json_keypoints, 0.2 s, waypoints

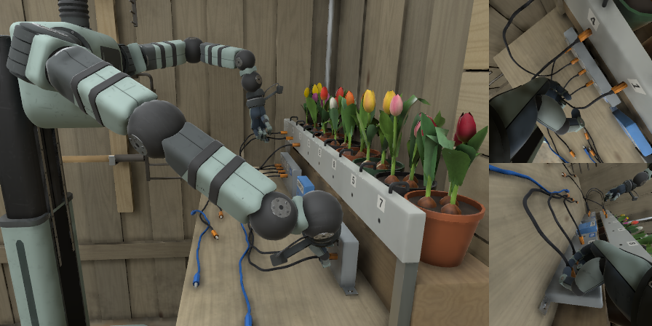R 592 -313 845, 38 15 -91, -4 99 15, 0, tips 16 31 89, 16 44 91, 6 37 56, -8 34 50. L 552 220 984, 30 -70 -65, 9 -66 75, 12, tips 14 -22 90, 14 -57 91, 6 -37 63, -8 -34 55. Base. Camera 406 -891 1198, 5 96 -26, 100 -6 -1
{"right": {"points": [546.7, -331.2, 953.9, 592.9, -322.6, 843.0, 592.1, -302.8, 846.1], "thumb": [15.7, 30.8, 89.2], "index": [16.1, 44.4, 90.8], "middle": [5.8, 36.8, 55.7], "ring": [-8.4, 33.5, 50.3]}, "left": {"points": [516.2, 303.7, 1062.6, 553.3, 209.5, 996.3, 550.4, 230.6, 972.4], "thumb": [13.9, -22.3, 90.3], "index": [14.2, -57.2, 91.3], "middle": [5.6, -36.7, 62.7], "ring": [-8.3, -33.5, 55.1]}, "base": [0.0, 0.0, 0.000]}

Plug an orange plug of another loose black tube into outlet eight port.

{"right": {"points": [559.9, -330.3, 960.1, 608.0, -322.0, 850.0, 607.3, -302.2, 853.0], "thumb": [17.0, 48.7, 78.7], "index": [19.6, 27.1, 79.0], "middle": [5.8, 36.8, 54.1], "ring": [-8.4, 34.0, 48.7]}, "left": {"points": [517.2, 304.0, 1061.9, 554.2, 209.7, 995.5, 551.2, 231.0, 971.5], "thumb": [13.8, -22.4, 90.3], "index": [14.5, -57.7, 91.3], "middle": [5.6, -36.7, 62.8], "ring": [-8.3, -33.8, 55.0]}, "base": [0.1, 0.0, 0.000]}
